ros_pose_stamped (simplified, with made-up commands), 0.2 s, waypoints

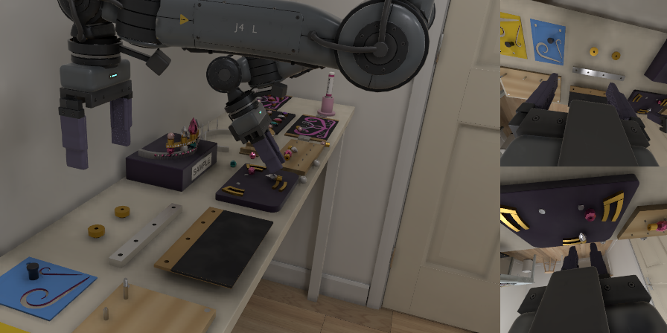R 253 -80 877, -57 -7 -82, 12 -99 0, 26. L 426 269 991, 0 0 -100, 0 -100 0, 94. Base. Camera 29 817 1247, 27 -88 -38, -94 -33 8
right_pose: {position: {x: 0.2531, y: -0.0796, z: 0.8769}, orientation: {x: 0.952, y: 0.059, z: -0.301, w: 0.018}}
right_gripper: {position: 0.0256}
left_pose: {position: {x: 0.4261, y: 0.2691, z: 0.9912}, orientation: {x: 1.000, y: 0.000, z: 0.000, w: 0.000}}
left_gripper: {position: 0.0940}
base: {forward: 0.0000, left: 0.0000, turn_left: 0.000}

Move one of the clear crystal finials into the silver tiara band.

right_pose: {position: {x: 0.2541, y: -0.0802, z: 0.8679}, orientation: {x: 0.952, y: 0.055, z: -0.301, w: 0.016}}
left_pose: {position: {x: 0.4262, y: 0.2691, z: 0.9912}, orientation: {x: 1.000, y: 0.000, z: 0.000, w: 0.000}}
